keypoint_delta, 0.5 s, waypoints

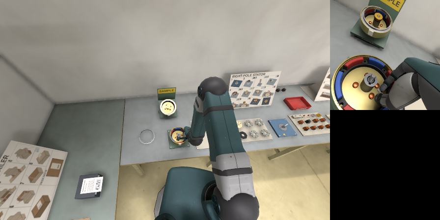R 135 906 400, -19 98 -3, 17 7 98, 1, tips 15 35 124, 16 59 125, 6 43 70. Base. Head 14 55. Camera 1758, 0 82 57, 100 0 0

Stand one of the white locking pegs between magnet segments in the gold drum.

R496501504503500493504501502t500499500i500500500m500500501 B500500500
